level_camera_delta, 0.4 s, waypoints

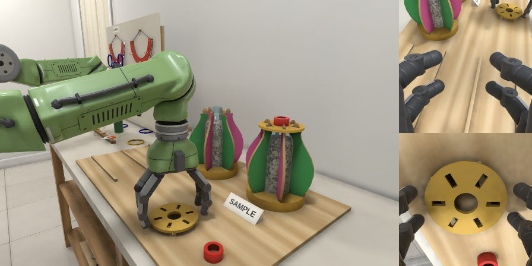R -49 281 446, 0 100 0, 93 0 37, 101, tips 18 -58 147, 18 59 147, -18 57 147, -18 -58 147. L -217 149 805, 66 50 -56, -65 0 -76, 49, tips 18 33 146, 18 -32 146, -18 -32 146, -18 32 146. Base. Camera 1066, 0 27 96, 100 -1 0

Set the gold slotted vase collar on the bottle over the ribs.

R500510500500499500499t500500500i500500500m500500500r500500500 L499500500500500500501t500500500i500500500m500500500r500500500 B500500500
